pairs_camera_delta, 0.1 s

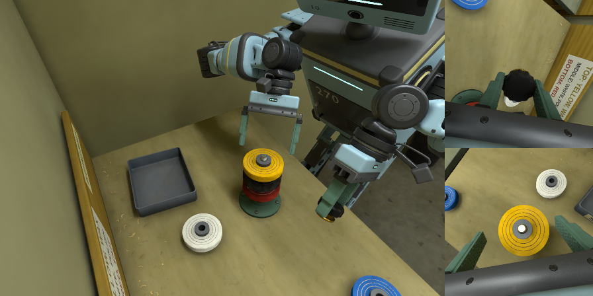R 107 -8 689, -14 98 16, -95 -18 25, 110. L 199 110 530, -39 86 34, -71 -5 -70, 44. Camera 675, -3 -73 -68

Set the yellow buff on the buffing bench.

R: position x=-3 y=+21 z=+14 rotation rx=+0.0 ry=+0.0 rz=-0.1 | L: position x=+0 y=-1 z=+0 grip=-11
